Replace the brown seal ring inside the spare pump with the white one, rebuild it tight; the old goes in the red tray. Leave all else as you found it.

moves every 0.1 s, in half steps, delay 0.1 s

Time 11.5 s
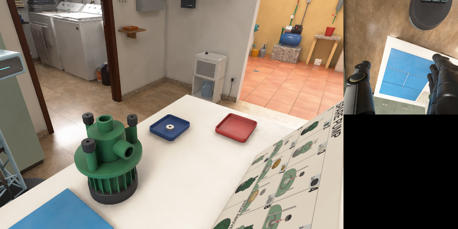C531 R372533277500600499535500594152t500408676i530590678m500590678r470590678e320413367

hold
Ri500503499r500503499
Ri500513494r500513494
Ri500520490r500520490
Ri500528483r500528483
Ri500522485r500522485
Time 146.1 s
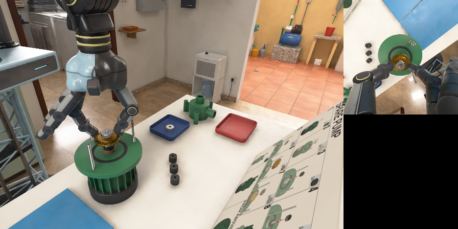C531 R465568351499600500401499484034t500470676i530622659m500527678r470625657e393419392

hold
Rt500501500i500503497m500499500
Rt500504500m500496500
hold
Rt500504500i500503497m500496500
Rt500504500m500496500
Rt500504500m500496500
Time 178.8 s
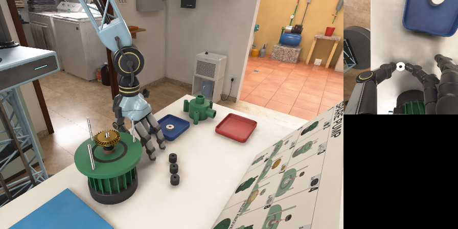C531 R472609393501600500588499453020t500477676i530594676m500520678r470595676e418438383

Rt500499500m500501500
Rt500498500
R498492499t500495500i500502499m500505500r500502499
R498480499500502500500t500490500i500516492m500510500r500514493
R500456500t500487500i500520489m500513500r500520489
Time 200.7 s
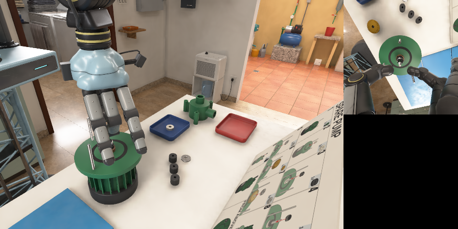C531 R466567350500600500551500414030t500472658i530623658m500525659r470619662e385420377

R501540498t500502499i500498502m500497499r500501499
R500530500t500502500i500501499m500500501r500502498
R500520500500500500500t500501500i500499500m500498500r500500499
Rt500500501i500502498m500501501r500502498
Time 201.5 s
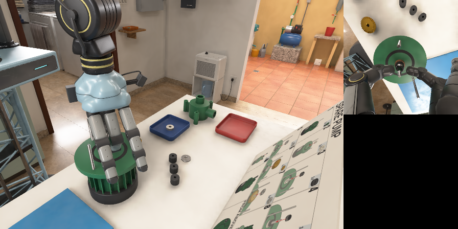C531 R466577350500600500551500414026t500474658i530625657m500523660r470625657e391424374

Rt500505500m500495500
Rt500505500
Rt500504500m500495500
Rt500504500m500495500
Rm500495500
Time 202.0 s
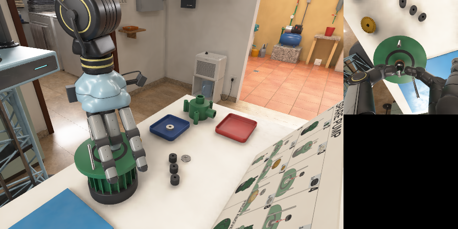C531 R466577350500600500551500414016t500478658i530625657m500518660r470625657e390424374

Rt500500499m500495500
Rt500500499m500499499
Rt500502498i500496504m500496498r500495504
Rt500503498i500493506r500493506
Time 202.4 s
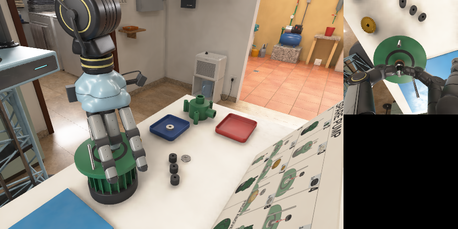C531 R466577350500600500551500414013t500479658i530624657m500515660r470625657e390424374

R500498500t500504498i500493506m500496498r500493506
R500492500i500492506m500495498r500492506
R500484500i500492506r500492506
R500470500i500492506r500492506
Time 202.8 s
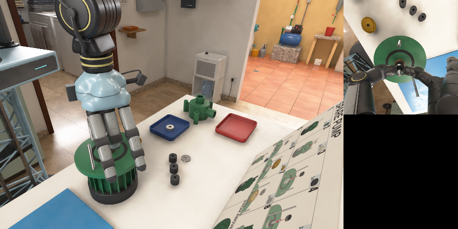C531 R466576350500600500551500414013t500479658i530616664m500515660r470616664e390423374

R500458500i500492505r500492505e475486511
R500440500i500493505r500492505e466480515
R502430501
R514436509500498500500i500495503r500493504
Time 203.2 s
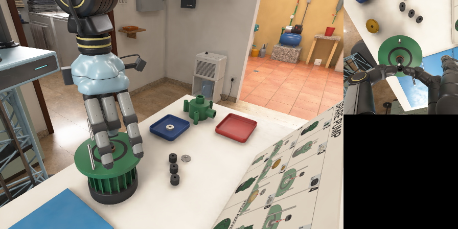C531 R466566350500600500551500414013t500479658i530607670m500515660r470606670e385420376

R527454517500496500500i500499500
R554474532498494499500
R576492546498490499500i500499500
R588510557498488499500i500496502
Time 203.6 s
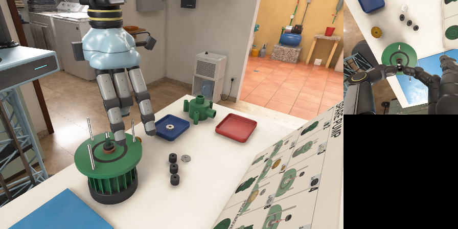C531 R474558355501600499554499416013t500479658i530605671m500515660r470601674e383418381

R593522556496486498500
R591532556496488498500
R589540555497488496500
R587550554497488496500e572546496
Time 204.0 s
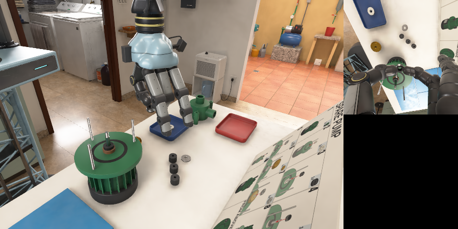C531 R493562367501600497562497421013t500479658i530601673m500515660r470600674e397424381

R583556550497488496500
R579564548497488496500
R574570545498490495500
R566580542498490495500
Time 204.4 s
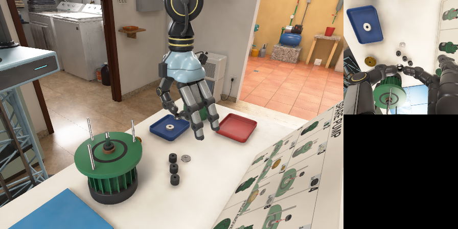C531 R510575377503600496568495427013t500479658i530601673m500515660r470600674e413435381

R558586536497492496500
R548596529497494496500
R536602523497494496500e560564504
R521596512
